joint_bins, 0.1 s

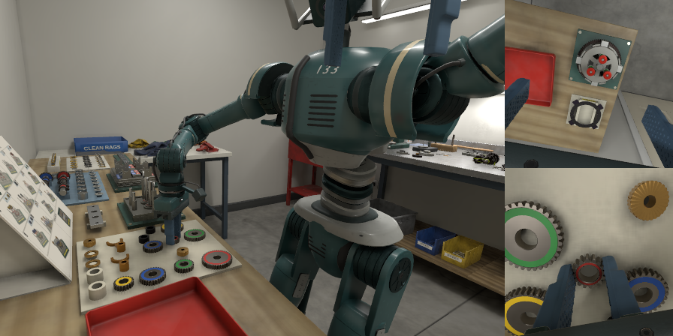R joints 51 53 -77 116 61 -83 104, 362 -211 15, 0 0 -100, 66 75 0, 28. L joints 5 126 29 117 -43 98 -141, 289 300 433, 0 0 -100, 0 100 0, 110. Torso joints 476. Base. Camera 564 515 379, -50 -83 -23, -86 51 3

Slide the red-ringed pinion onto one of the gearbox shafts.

132 132 132 132 134 123 128 0 128 128 128 128 128 128 128 255 128 128 128 128
